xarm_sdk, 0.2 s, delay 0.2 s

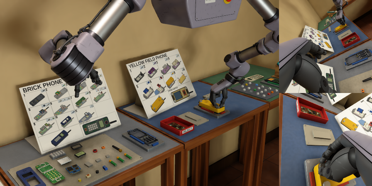R 188 -393 58, -1 0 -100, 62 78 -1, 5, tips 14 35 125, 21 57 126, 5 54 125, -12 40 58, -27 39 53. L 320 281 289, 0 -17 -98, -18 97 -17, 96, tips 15 12 123, 26 -105 124, 5 -106 125, -16 -106 122, -40 -102 103. Base. Camera -832 924 767, 73 -58 -36, -63 -78 -3
right.set_servo_cartesian([188.3, -392.6, 57.6, -179.3, -0.5, 141.7])
right.set_gripper_position(47)
right.move_thumb(14.1, 35.0, 124.6)
right.move_index(21.3, 56.8, 125.9)
right.move_middle(5.0, 53.9, 124.9)
right.move_ring(-11.5, 40.5, 58.3)
right.move_little(-27.4, 38.7, 53.1)
left.set_servo_cartesian([319.5, 280.9, 288.7, -170.2, -1.9, -170.0])
left.set_gripper_position(850)
left.move_thumb(15.0, 12.0, 123.1)
left.move_index(25.9, -105.5, 124.4)
left.move_middle(5.0, -106.2, 125.3)
left.move_ring(-16.1, -106.3, 121.7)
left.move_little(-39.7, -102.0, 103.2)
base.move(0.0, 0.0, 0.0)

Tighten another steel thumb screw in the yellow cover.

right.set_servo_cartesian([189.2, -392.1, 58.5, -179.9, 0.0, 103.5])
right.set_gripper_position(0)
right.move_thumb(16.9, 47.5, 120.7)
right.move_index(20.3, 49.3, 123.5)
right.move_middle(5.0, 50.5, 123.3)
right.move_ring(-11.5, 41.9, 56.5)
right.move_little(-27.5, 39.9, 51.2)
left.set_servo_cartesian([319.7, 280.7, 288.7, -170.2, -1.9, -170.0])
